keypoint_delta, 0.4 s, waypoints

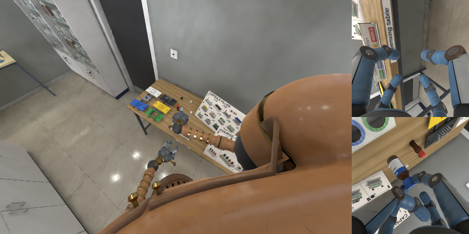R 52 884 605, 13 57 81, 10 -82 56, 0, tips 0 34 122, 19 -1 181, 0 45 179, -19 -1 180. L -31 1071 351, 48 57 66, 34 58 -74, 69, tips 0 44 179, 45 0 178, 0 -45 179, -44 0 179. Base. Head -25 57. Camera 1853, 0 84 54, 100 0 0

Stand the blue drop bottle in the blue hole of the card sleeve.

R494499426489504497489496503t500500500i488500494m500500500r513500494 L500500500501503497498498503t500500500i500500500m500499500r500500500 B500500500
